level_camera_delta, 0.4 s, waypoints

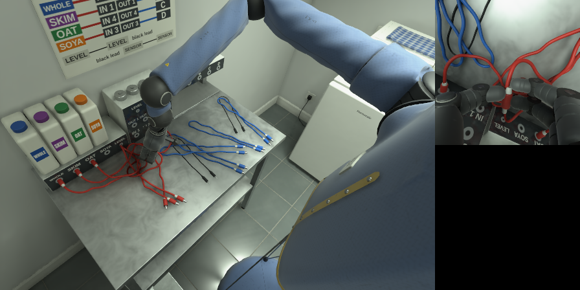R -179 817 615, -21 96 20, -30 13 -95, 6, tips 0 -14 157, 15 14 160, -15 15 160. Base. Camera 898, 8 77 63, 100 -10 0

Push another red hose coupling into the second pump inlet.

R516529588499543487494t500509495i500492496m500491496
